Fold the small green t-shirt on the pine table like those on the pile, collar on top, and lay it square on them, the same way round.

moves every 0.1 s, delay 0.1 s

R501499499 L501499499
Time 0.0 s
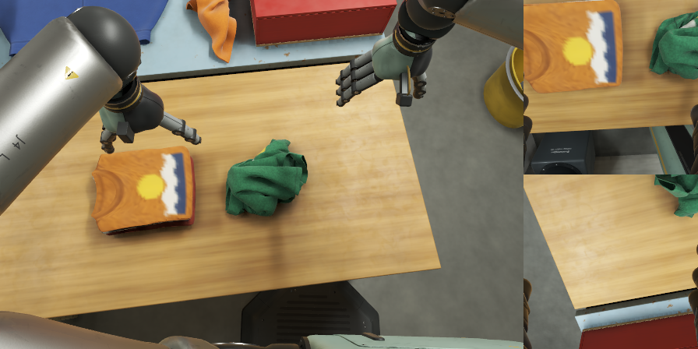C573 R558650342500600500400500503126t500425645i523574647m500574647r477574647e614573293 L453647315500600500600500497126t500576645i523426647m500426647r477426647e433556244

R495503493e496499499
R486510484e494495497
R479516477e490492496
R475518473e486490494
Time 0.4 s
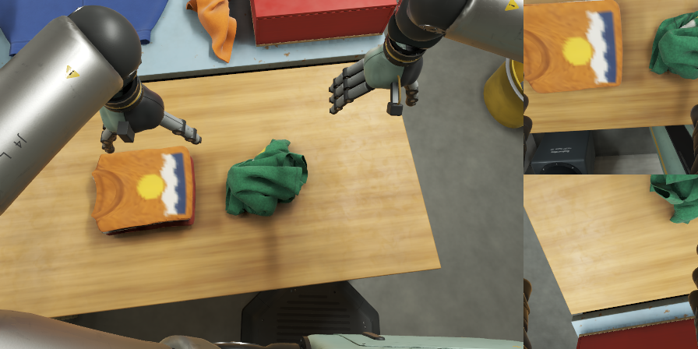C573 R552654336501600501400501503126t500425645i523574647m500574647r477574647e611571292 L453647315500600500600500497126t500576645i523426647m500426647r477426647e433556244

R472520471e483493495
R470522469e482501500
R468524468e481510505
R468524467e479514506
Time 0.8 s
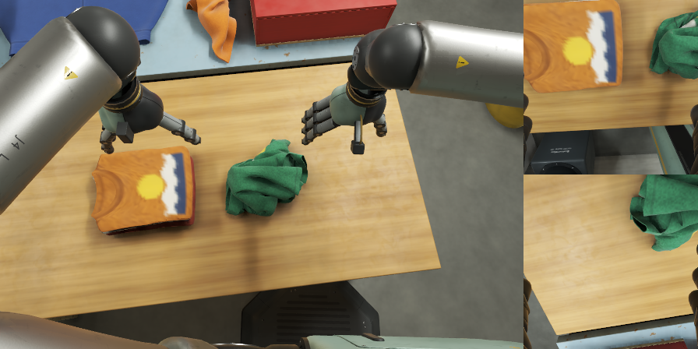C573 R538664323501600501400501503126t500425645i523574647m500574647r477574647e603571292 L453647315500600500600500497126t500576645i523426647m500426647r477426647e433556244

R468523467e477515505
R467523467e474515504
R469522469e474518504
R472521470499500501500e475520504
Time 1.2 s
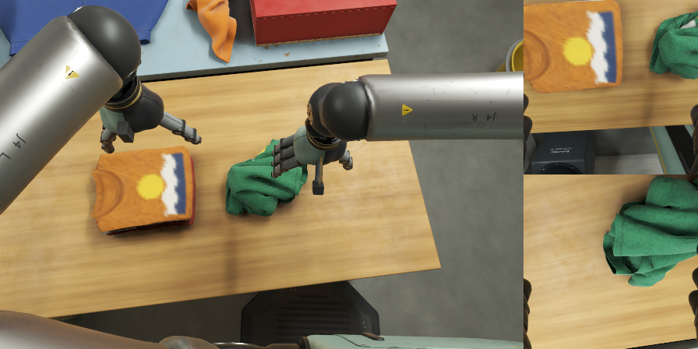C573 R524675310501600501400501503126t500425645i523574647m500574647r477574647e592577294 L453647315500600500600500497126t500576645i523426647m500426647r477426647e433556244

R474519473e476518502
R477516477
R485511484
R495504493
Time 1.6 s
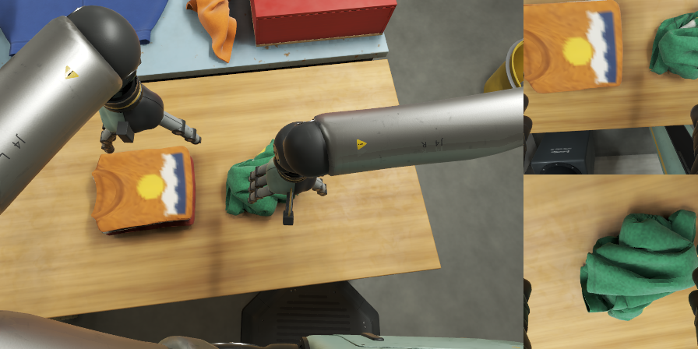C573 R513682300500600500400500503126t500425645i523574647m500574647r477574647e583583294 L453647315500600500600500497126t500576645i523426647m500426647r477426647e433556244

hold
hold
hold
hold
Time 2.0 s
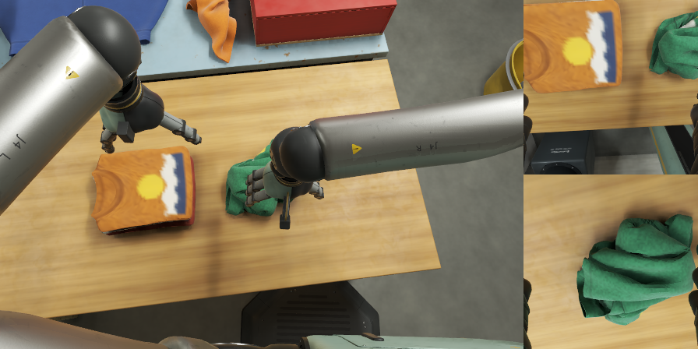C573 R513683300500600500400500503126t500425645i523574647m500574647r477574647e583583294 L453647315500600500600500497126t500576645i523426647m500426647r477426647e433556244

hold
R501498498
hold
hold
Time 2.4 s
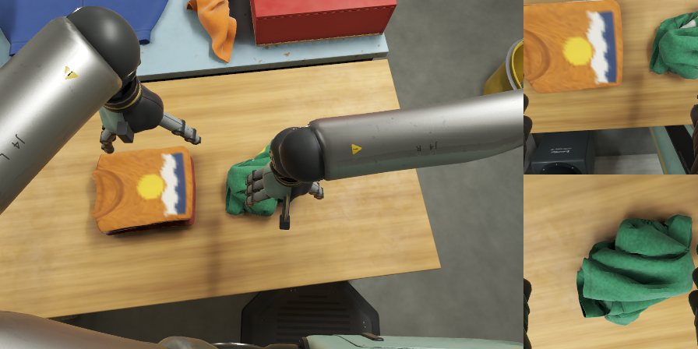C573 R513682300500600500400500503126t500425645i523574647m500574647r477574647e583583294 L453647315500600500600500497126t500576645i523426647m500426647r477426647e433556244

R502499499500499500500
R502500502500495500500t500504500i500496500m500496500r500496500
R502501505500492500500t500507500i500493500m500493500r500493500
R503501507500490500500t500510500i500491500m500491500r500491500
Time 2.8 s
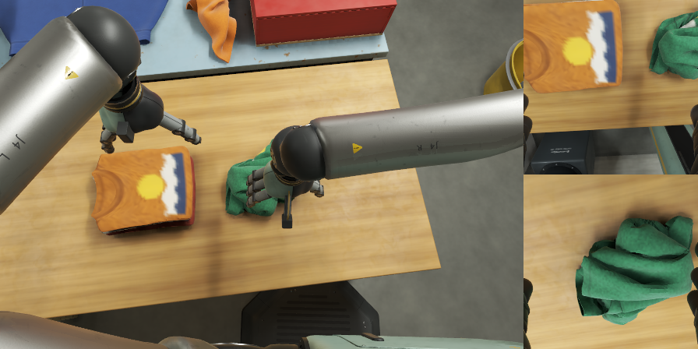C573 R514683301500600499400500496123t500428645i523569647m500569647r477569647e583583294 L453647315500600500600500497126t500576645i523426647m500426647r477426647e433556244

R503502508501488500500t500510500i500490500m500490500r500490500
R503502509501487501500t500509500i500490500m500490500r500490500
R503502510500486501500t500507499i500489499m500489499r500489499
R504502511500486500500t500506499i500489499m500489499r500489499
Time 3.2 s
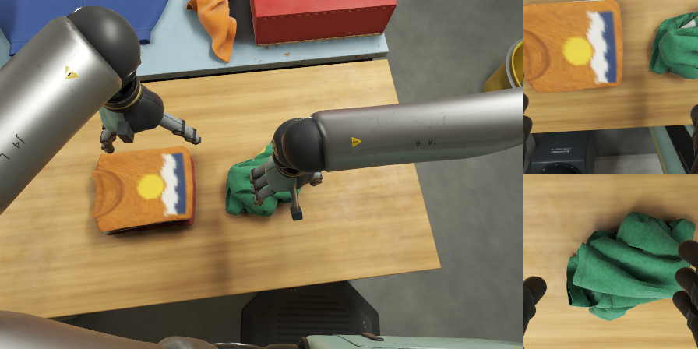C573 R515684306500600500403500477099t500439646i523557647m500557647r477557647e583582294 L453647315500600500600500497126t500576645i523426647m500426647r477426647e433556244

R503502510500485500500t500506500i500489500m500489500r500489500
R503502511500484500500t500507499i500490500m500490500r500490500
R503502512500484500500t500508499i500489500m500489500r500489500
R504503512500484500500t500509500i500495500m500495500r500495500
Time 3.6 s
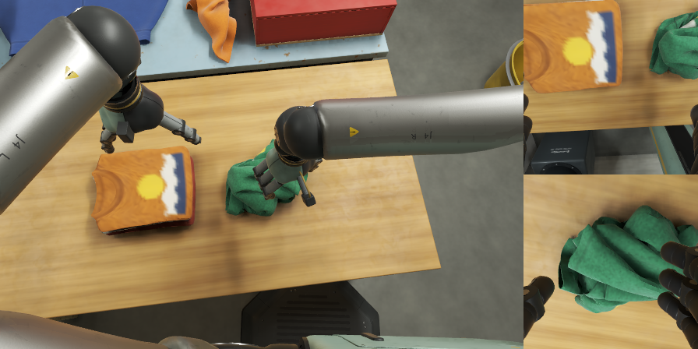C573 R516685311500600499411500454079t500447645i523544646m500544646r477544646e582582293 L453647315500600500600500497126t500576645i523426647m500426647r477426647e433556244

R504502512501483501500t500510500i500495500m500495500r500495500e496496497
R504502512501483501500t500510500
R504503512500483500500t500501500i500498500m500498500r500498500
R504503513500483500500t500509500i500492500m500492500r500492500
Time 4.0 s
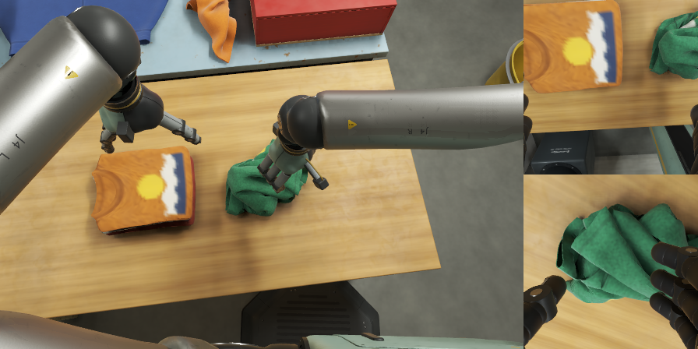C573 R517687317500600500426500433066t500456645i523539646m500539646r477539646e581581292 L453647315500600500600500497126t500576645i523426647m500426647r477426647e433556244

R504502513500483500500t500502500i500499500m500499500r500499500e497505501
R503502512501483501500t500501500i500499500m500499500r500499500e499508503
R503503512500483501500t500502500i500502500m500502500r500502500e499510504
R504503512500483500500e498510504
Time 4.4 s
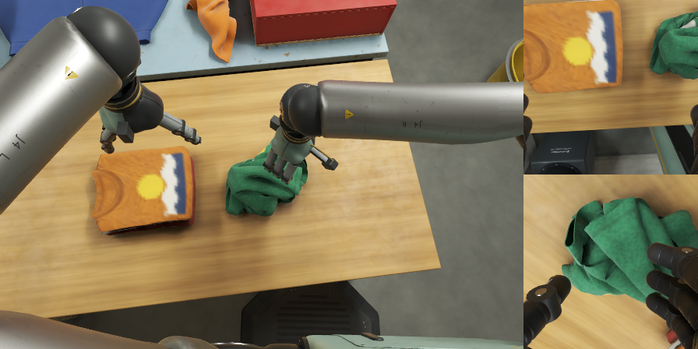C573 R518688323500600499446499416061t500458645i523537646m500537646r477537646e581583293 L453647315500600500600500497126t500576645i523426647m500426647r477426647e433556244

R504502511501484500500e497507502
R503502511501484500500i500501500m500501500r500501500e498508502
R503502511500485500500e497511503
R503502510500485500500e497511503
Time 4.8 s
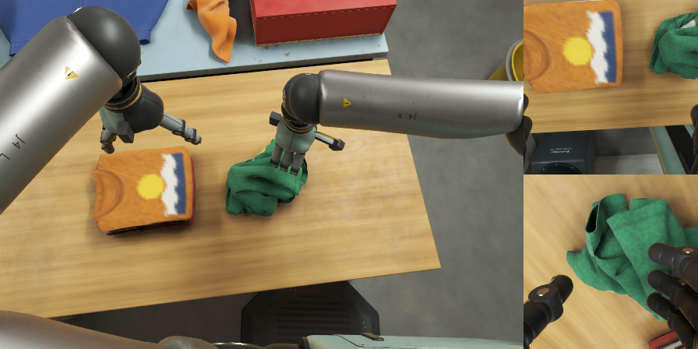C573 R519689329500600500468500405060t500460645i523538646m500538646r477538646e581586294 L453647315500600500600500497126t500576645i523426647m500426647r477426647e433556244

R504502509500486500500e498509502
R503502509500487500500
R503501509501488501500e497505501
R503501507501489501500e500508503
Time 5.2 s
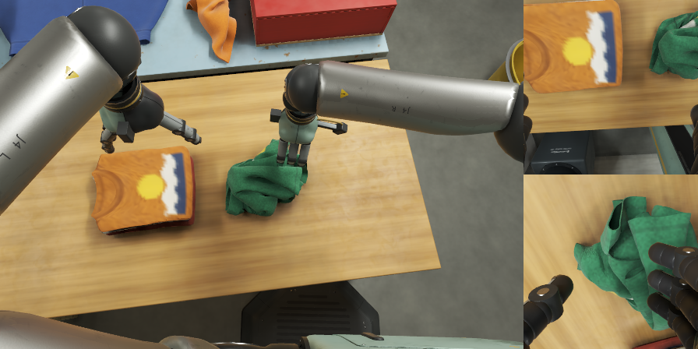C573 R520690333500600500489500401060t500460645i523538646m500538646r477538646e580589295 L453647315500600500600500497126t500576645i523426647m500426647r477426647e433556244

R503501506500491500500
R502501503500495500500
R501499501
hold
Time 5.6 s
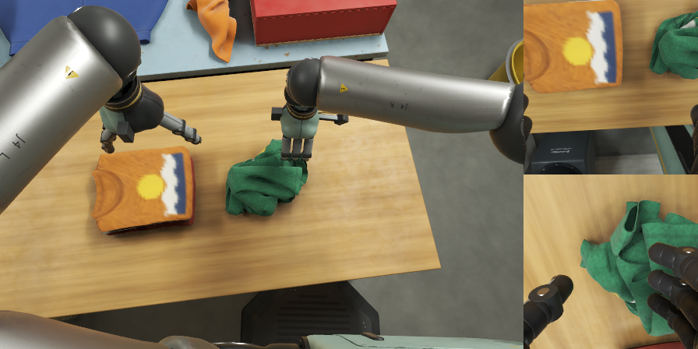C573 R521691335500600500497500400060t500460645i523538646m500538646r477538646e580590295 L453647315500600500600500497126t500576645i523426647m500426647r477426647e433556244

hold
R507497498 L506502500500496501500t500498500i500502500m500502500r500502500
R513495498 L510506503499491501500t500495500i500505500m500505500r500505500
R516494498 L513508504498489501500t500492500i500508500m500508500r500508500
R517494498 L514509505498488501500t500490500i500510500m500510500r500510500
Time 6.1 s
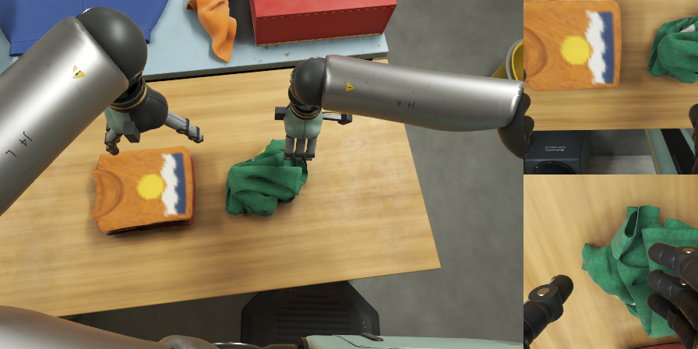C573 R524690335500600500497500400060t500460645i523538646m500538646r477538646e585588296 L455649316499600498600501506124t500572645i523430647m500430647r477430647e434556248

R517494497 L515510505499487501500t500490500i500510500m500510500r500510500
R518494497 L516510505499487501500t500492500i500510500m500510500r500510500
R519494496 L518511504498486501500t500493500i500511500m500511500r500511500e503509522
R519494497 L519512504498485501500t500494500i500511500m500511500r500511500e501514524
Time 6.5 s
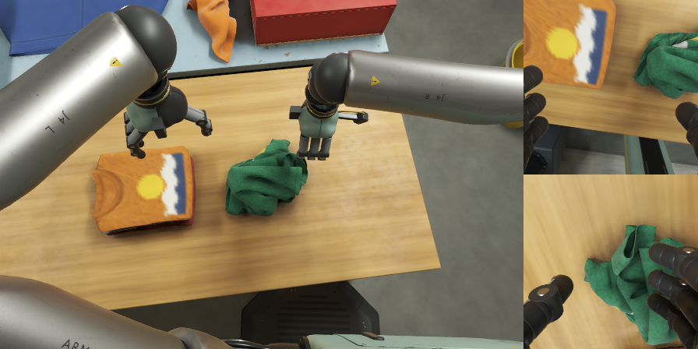C573 R531687334500600500497500400060t500460645i523538646m500538646r477538646e593585297 L462654319498600495597503525101t500561646i523443647m500443647r477443647e437558256

R519495497 L520514505498484501500t500493500i500511500m500511500r500511500e504512524
R519496496 L521515505498484501500t500493500i500511500m500511500r500511500
R520495496 L523515504498483501500t500492499i500511500m500511500r500511500
R520496496 L524514504498483501500t500491499i500512500m500512500r500512500e508513524
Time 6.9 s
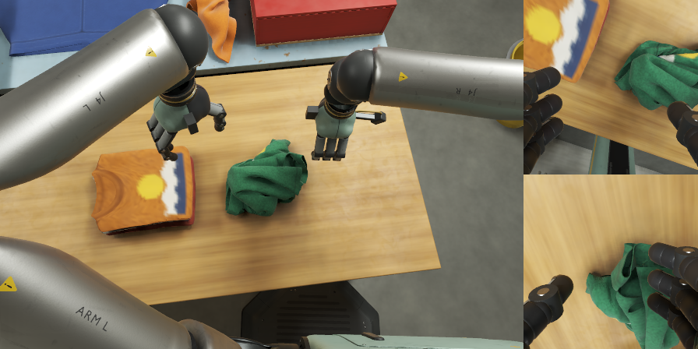C573 R540686333500600500497500400060t500460645i523538646m500538646r477538646e601582298 L471661321498600491587506548080t500554646i523456647m500456647r477456647e440562266

R519497496 L525515503498483501500t500490500i500512500m500512500r500512500e506518525
R518498496 L525517502498483501500t500490500i500512500m500512500r500512500e509516524
R517498496 L525517503498483502500t500490500i500505500m500505500r500505500e513512523
R516499495 L526516502497483502500t500490500i500505500m500505500r500505500
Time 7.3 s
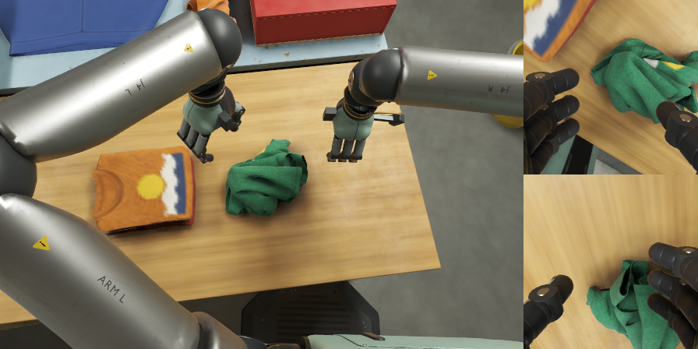C573 R547685332500600500497500400060t500460645i523538646m500538646r477538646e608580297 L481668323499599487572510569056t500544645i523470647m500470647r477470647e443568275

R516500495 L527517501497483503500t500490500
R516501495 L528517501497483503500t500489500
R515501495 L528517502496484503500t500497499i500503499m500503499r500503499e515525527
R514502495 L528518501496484504500t500489497i500507498m500507498r500507498e508542530
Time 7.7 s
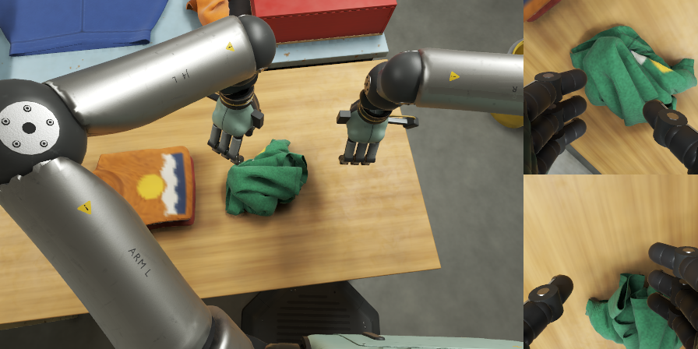C573 R554685330500600500497500400060t500460645i523538646m500538646r477538646e614580297 L493676324498598481551517585042t500533645i523473647m500473647r477473647e451575286

R512503495 L526518500497485503500t500497500i500501500m500501500r500501500e505547527
R511503495 L517512498498489501500t500498500i500500501m500500501r500500501e503532516
R507501496 Lt500500501i500497501m500497501r500497501e502513506
hold
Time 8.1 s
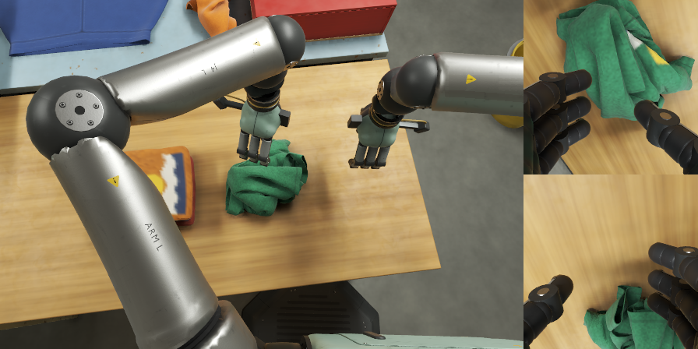C573 R559687329500600500497500400060t500460645i523538646m500538646r477538646e618580297 L502682325499597477533523592035t500529644i523476647m500476647r477476647e452588293

L501498498
hold
hold
R501500499
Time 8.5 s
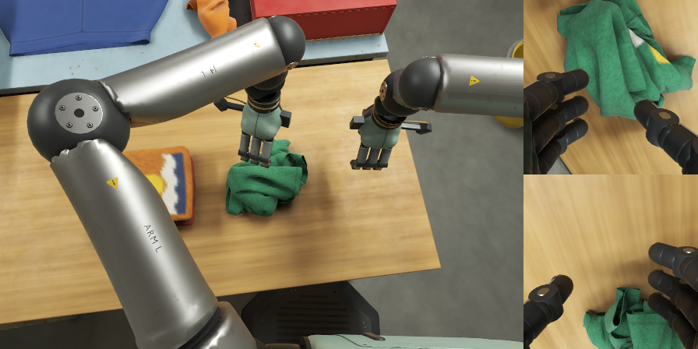C573 R559686328500600500497500400060t500460645i523538646m500538646r477538646e618580296 L502682324499597477533522592036t500528645i523474647m500474647r477474647e452588293

hold
R501500499 L501498498
R501500499
hold
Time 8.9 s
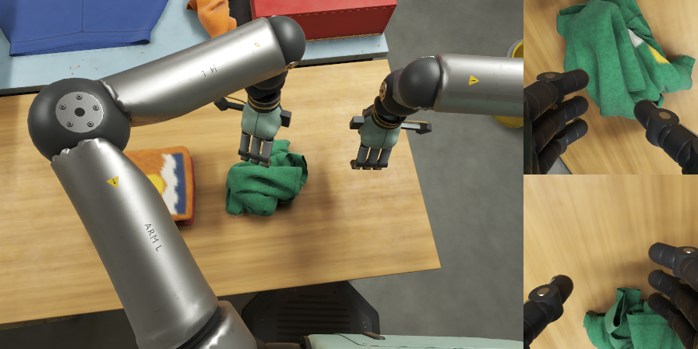C573 R559687328500600500497500400060t500460645i523538646m500538646r477538646e618580297 L502682324499597477533522592036t500528645i523474647m500474647r477474647e452588293

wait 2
L500499499
L499499500501500500500
L497498502502500499500
R501499499 L494497503502500498500
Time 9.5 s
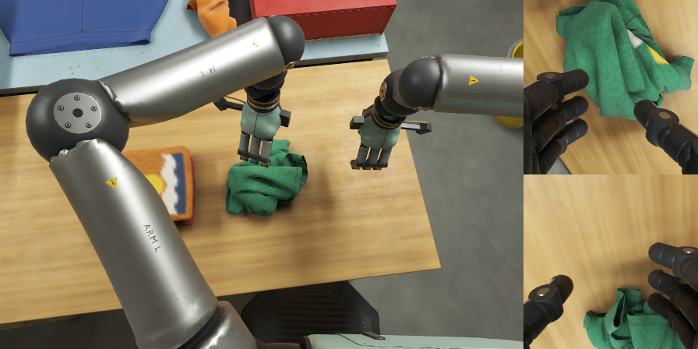C573 R559687328500600500497500400060t500460645i523538646m500538646r477538646e618580297 L501682325500598478533521592036t500528645i523474647m500474647r477474647e451588292

L492496503502499498500
L491495504503499497500
L489494505504499497500e488495490
L487494505505499496500e488494489
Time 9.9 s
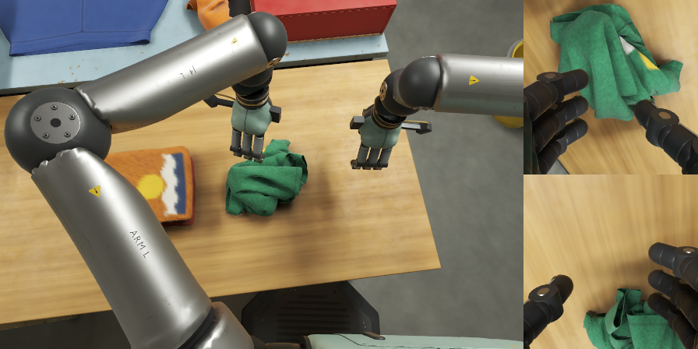C573 R559687328500600500497500400060t500460645i523538646m500538646r477538646e618580297 L497680327504598482533515593036t500528645i523474647m500474647r477474647e445587288

L486494505505499496500e485495487
L484493506505499495500e484496485
L482492506506499495500e482496482
L479492505506498495500e480496480
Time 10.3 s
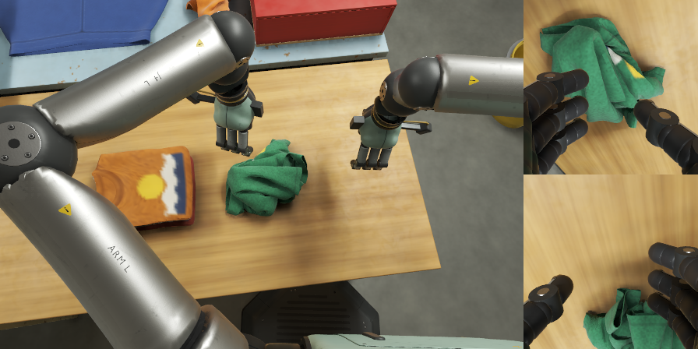C573 R559687328500600500497500400060t500460645i523538646m500538646r477538646e618580296 L490677331512599490532505594036t500528645i523474647m500474647r477474647e437585281

L477492503506498494500e479496477
L475493502507497494500e478497474
L475495499506496494500e480498474
L476496496505496495500e482498474
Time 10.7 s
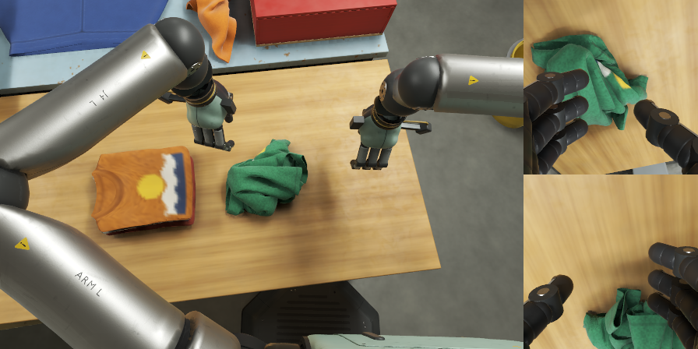C573 R559687328500600500497500400060t500460645i523538646m500538646r477538646e618580297 L479675332521598500528494596036t500528645i523474647m500474647r477474647e427583269

L476498493504496495500e483499474
L478499491503495494500e485500475
L479501490503495494500e486501475
L481504487502495494500e486503475
